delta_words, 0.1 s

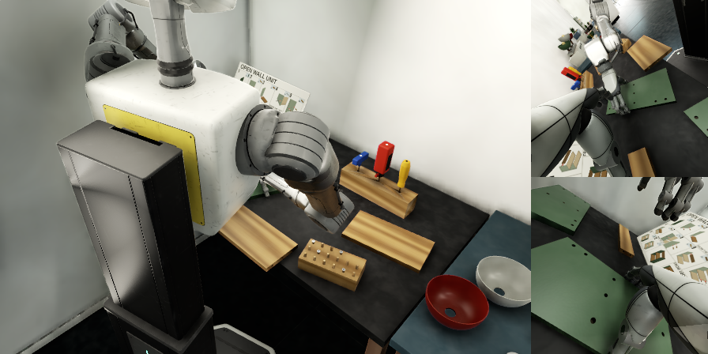R -25 980 1221, -1 100 1, -35 -1 94, 104, tips 7 -27 126, 25 129 123, 7 130 125, -11 129 122. L -168 826 1353, 3 98 18, -78 -9 62, 104, tips 6 37 116, 25 -138 116, 6 -139 116, -11 -139 112. Base. Camera 1736, 0 61 79, 100 0 0

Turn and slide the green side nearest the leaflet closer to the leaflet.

R right 18 down 2 away 4 cw 8t498503501i500497502m500497501r499495502 L right 0t500500500i500500500m500500500r500499500 B500500500
